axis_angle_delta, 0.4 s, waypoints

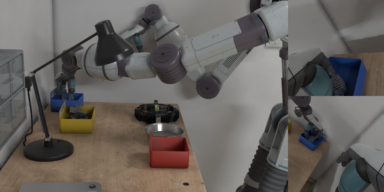R 645 -321 208, 0 0 -100, 99 10 0, 119, tips 21 -14 152, 30 130 154, 6 130 155. L 898 -89 43, 0 -1 -100, -71 70 0, 21, tips 21 -30 153, 22 -86 155, 9 -56 79. Base. Camera 396 1662 567, 8 -96 -27, -100 -9 3

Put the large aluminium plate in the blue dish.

right position: 0.0 0.0 0.0
left position: 0.0 0.0 -0.1; rotation: -0.29 -0.52 -0.80 0.1; gripper: 2.3; thumb: 0.0 0.3 0.0; index: 0.0 -0.2 -0.1; middle: 0.0 0.0 0.0
base: 0.0 0.0 0.0
